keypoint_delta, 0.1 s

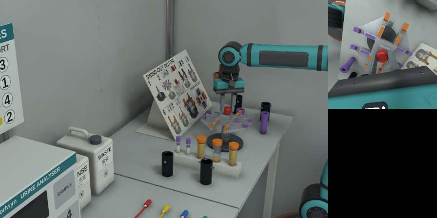R 258 734 1696, 0 100 0, -98 0 -20, 31. Camera 1730, 0 40 92, 100 -1 0

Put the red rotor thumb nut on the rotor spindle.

R500501500488500473513500526
